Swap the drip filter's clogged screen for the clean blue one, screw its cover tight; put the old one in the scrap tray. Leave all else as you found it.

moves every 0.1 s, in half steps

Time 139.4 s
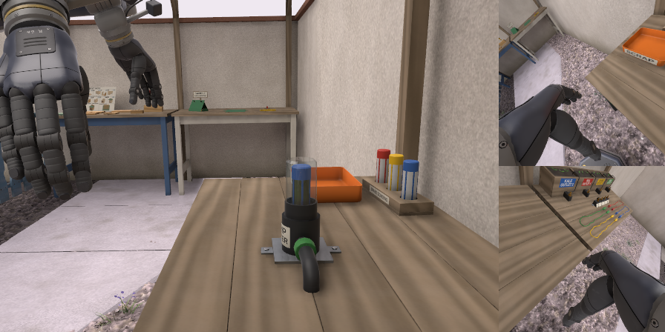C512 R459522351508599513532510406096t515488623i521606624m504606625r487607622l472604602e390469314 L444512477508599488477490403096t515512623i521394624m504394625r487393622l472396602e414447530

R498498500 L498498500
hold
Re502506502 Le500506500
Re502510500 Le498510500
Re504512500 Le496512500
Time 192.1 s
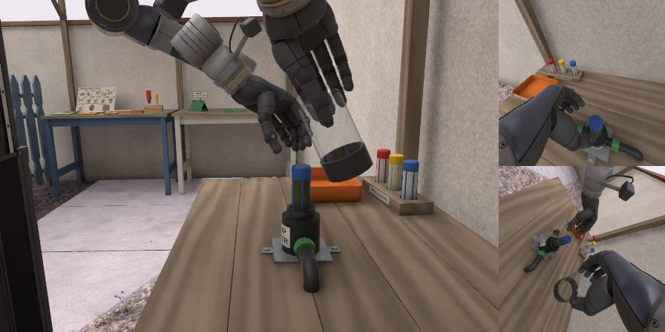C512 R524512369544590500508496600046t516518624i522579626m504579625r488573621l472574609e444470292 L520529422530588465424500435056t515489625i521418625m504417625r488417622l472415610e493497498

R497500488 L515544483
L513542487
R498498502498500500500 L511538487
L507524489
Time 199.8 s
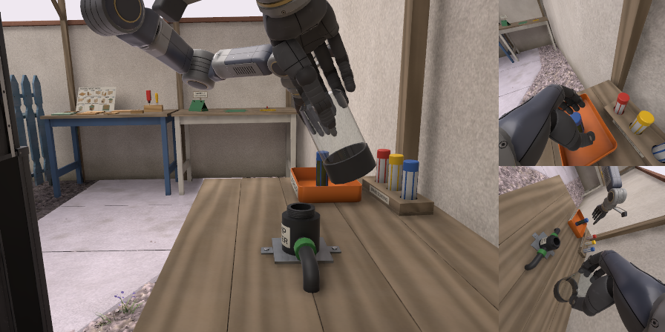C512 R524512367545589500508496600046t516518624i521579625m505579625r488573621l472574609e443470292 L557534498549587495490500401050t515486624i521421625m504421625r488420622l472418609e469494528

L567496425500486496500e593494426
L567494427500486496500e587492418
L567496427500486496500e578490411
L567496427500486494500e572484405
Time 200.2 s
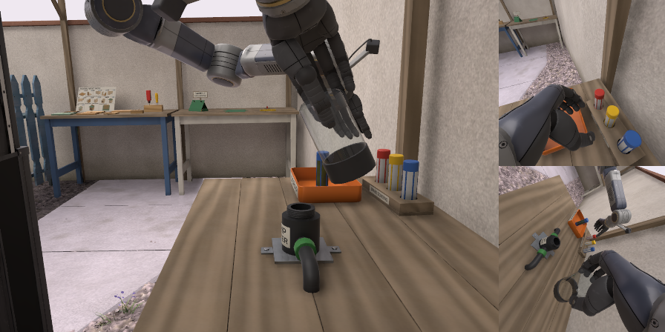C512 R524512367545589500508496600046t516518624i521579625m505579625r488573621l472574609e443470292 L572533482551586500501500400050t515486624i521421625m504421625r488420622l472418609e488493510

L568502431502488494500e562482402
L564510440500490496500
L555518456500492498500
L541528477
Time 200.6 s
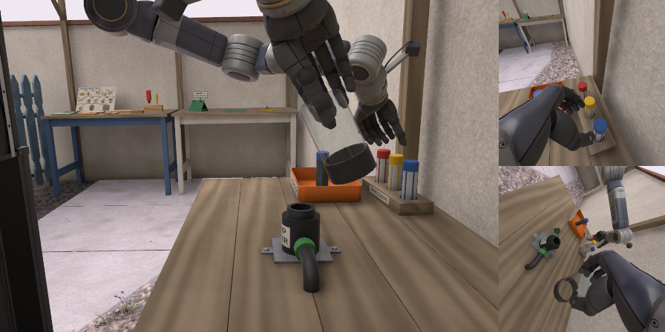C512 R524512367545589500508496600046t516518624i521579625m505579625r488573621l472574609e443470292 L586536470553585505508500400050t515486624i521421625m504421625r488420622l472418609e499490490

L524526494500498498500
L508514503
hold
hold
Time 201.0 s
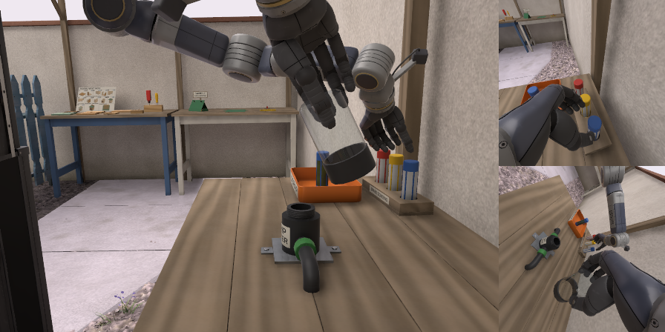C512 R524512367545589500508496600046t516518624i521579625m505579625r488573621l472574609e443470292 L588539470553585505509500400050t515486624i521421625m504421625r488420622l472418609e500490485

L496498502
L502508502
L510524503
L516534505
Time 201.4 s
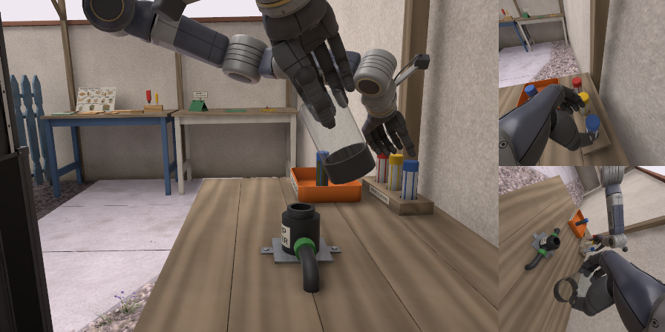C512 R524512367545589500508496600046t516518624i521579625m505579625r488573621l472574609e443470292 L590543470553585505509500400050t515486624i521421625m504421625r488420622l472418609e500491483

L518534505
Rt501531491i500481496m500489497 L518532505
L518530503
L512522503
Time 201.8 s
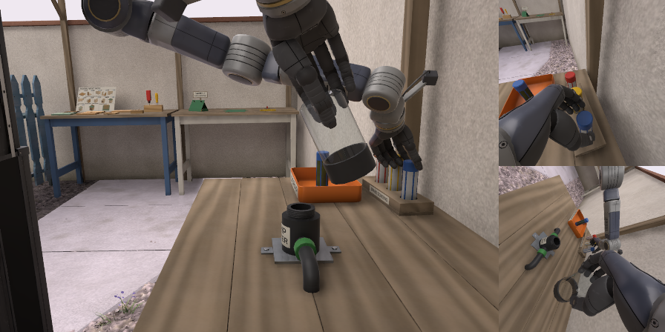C512 R524512367545589500508496600046t515518624i522579625m505579625r488573621l472574609e443470292 L595550471553585505509500400050t515486624i521421625m504421625r488420622l472418609e501491475

L504508502
L498500502
hold
hold
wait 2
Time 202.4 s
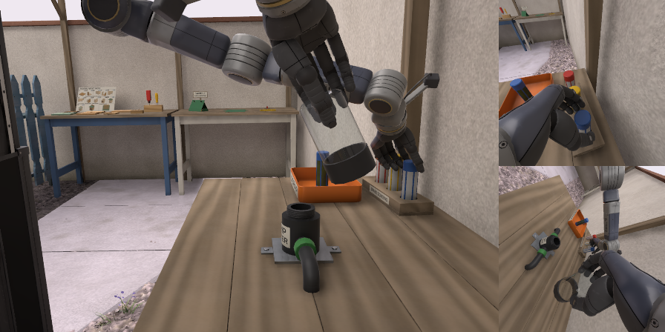C512 R524512367545589500508496600046t515518624i522579625m505579625r488573621l472574609e443470292 L595551471553585505509500400050t515486624i521421625m504421625r488420622l472418609e501491472

Rt503530492 L494498502
hold
hold
hold
Lt500490500i500508500m500508500r500509500l500508500
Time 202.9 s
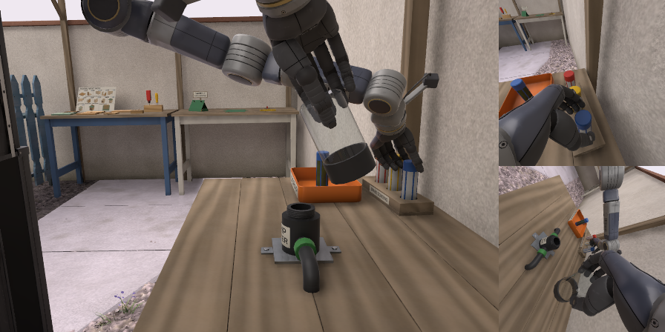C512 R524512367545589500508496600046t515518624i522579625m505579625r488573621l472574609e443470292 L595551471553584505509500400050t515486624i521421625m504421625r488420622l472418609e501491473

Lt500486500i500512500m500512500r500512500l500511500
Lt499487500i500511500m500512500r500512500l501511500
Lt500498499i500501500m500501500r500504500l501505500
Lt501488497i500504499m500501499r500502500l500503500
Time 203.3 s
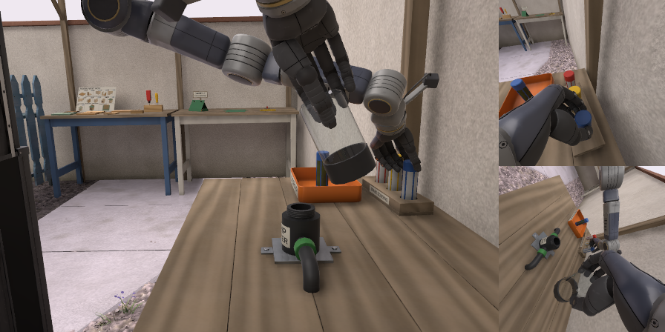C512 R524512367545589500508496600046t515518624i522579625m505579625r488573621l472574609e443470292 L595551471553585505509500400030t515475625i521431625m504431626r488433622l472430609e501491473

Lt502475492i500511497m500505498
Lt503469488i500516495m500509497
Lt503472489i499517495m501510497
Rt504530492 Lt502472489i499519494m501513496r500502500l500503500
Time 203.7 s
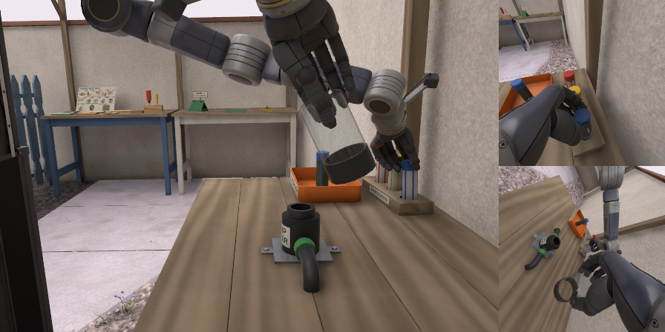C512 R524512367545589500508496600046t515518624i522579625m505579625r488573621l472574609e443470292 L595551471553585505509500400026t516470623i522431625m503429625r488434622l472431609e501491473

Lt502476491i499517495m501512496
Lt501482494i499514496m501510497
hold
hold
Li499513497
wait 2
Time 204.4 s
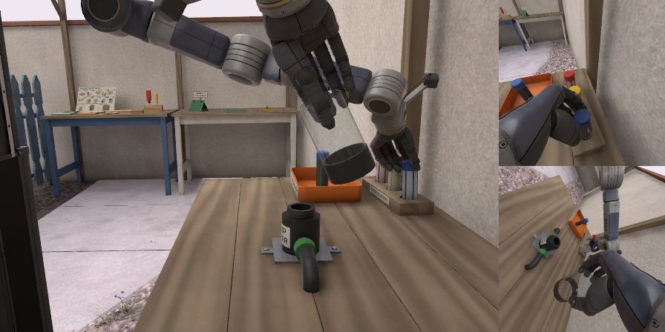C512 R524512367545589500508496600046t517518624i522579625m505579625r488573621l472574609e443470292 L595551471553585505509500400026t516471623i521431625m504429625r488436622l472434609e501491473

L496488502
L496472502
L496458502
L496454502
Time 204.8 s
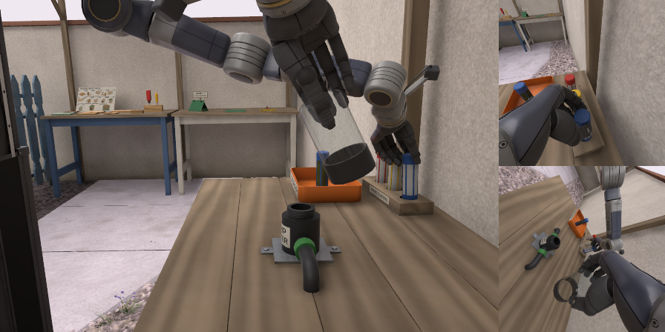C512 R524512367545589500508496600046t517518624i522579625m505579625r488573621l472574609e443470292 L595546471553584505509500400026t516471624i521431625m504430625r488436622l472434609e501490476

L496448502e507476516
L496434500e509468517
L486424493500504500500
Rt501531492m500489498 L469424480500512500500
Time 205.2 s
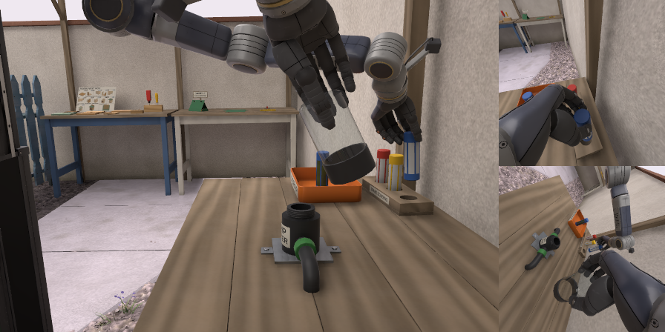C512 R524512367545589500508496600046t517518624i522579625m505579625r488573621l472574609e443470292 L595534470553584505508500400026t516471624i521431625m504430625r488436622l472434609e502485481

L448442465500520500500t501480494i499514496m500510497
L429468453500526500500t502476492i499516495m500511496
L418490443500530500500t502473490i499517495m500512496e479518549
L416498439500534500500t502471489i499518494e481514543
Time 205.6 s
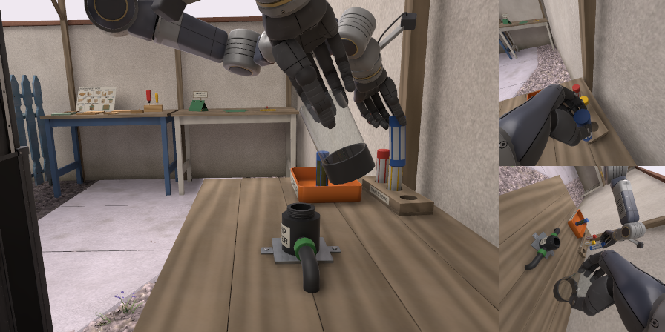C512 R524512367545589500508496600046t516518624i522579625m505579625r488573621l472574609e443470292 L582524461554584496492500400026t516472624i521432625m503430625r488436622l472434609e499487494

L414500439500534500500
L414500439498532502500
L416500437498532502500
Rt503530492 L416500437500534500500e491510513
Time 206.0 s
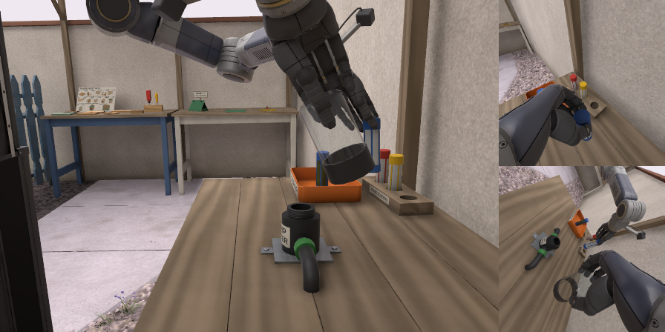C512 R524512367545589500508496600046t516518624i522579625m505579625r488573621l472574609e443470292 L562523446550584481465500406026t516471624i521432625m503430625r488436622l472434609e495491500

L416500437500534500500e495504508
L416498439500532502500e496508502
L416498439500532502500e498510496
L418498439498534500500t502475491i499516496m501511497e499508492
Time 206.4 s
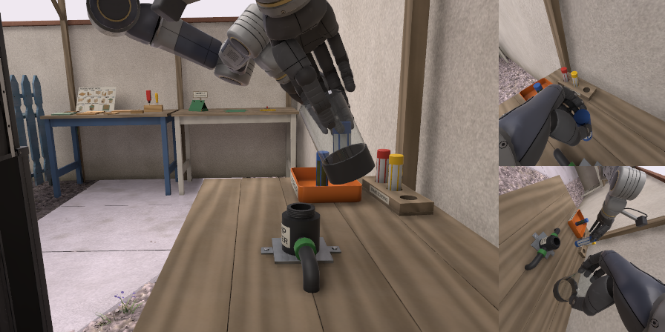C512 R524512367545589500508496600046t516518624i522579625m505579625r488573621l472574609e443470292 L546523433545585471446500416026t516471624i521432625m503430625r488436622l472434609e494492500

L418498439498534500500t501482494i499512497m501509497e503506488
L418500441500532500500e507506480
L433510452500526500500e503510480
L458526471500516502500e497512490
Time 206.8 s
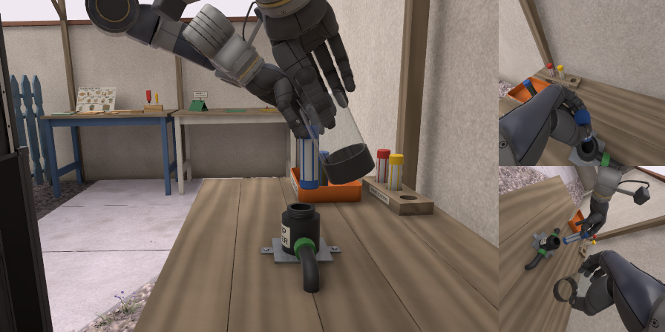C512 R524512367545589500508496600046t516518624i522579625m505579625r488573621l472574609e443470292 L528523420537584461427501432026t516472624i520432625m503430625r488436622l472434609e495494496

L479528485500508502500e496510496
L492514497
hold
Lt500481494
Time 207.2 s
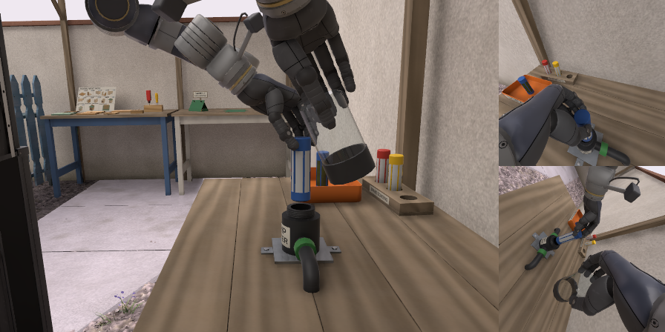C512 R524512367545589500508496600046t516518624i522579625m505579625r488573621l472574609e443470292 L524528417534585459423500436026t516472624i520432625m503430625r488436622l472434609e494495496

hold
hold
hold
L500500502
hold
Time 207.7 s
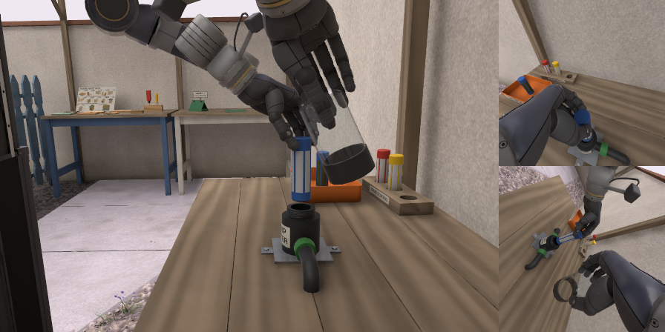C512 R524512367545589500508496600046t516518624i522579625m505579625r488573621l472574609e443470292 L524528417534585459424500436026t515472624i520432625m503430625r488436622l472434609e494495496

L500500502
hold
L498498502
hold
L498502498506500500500
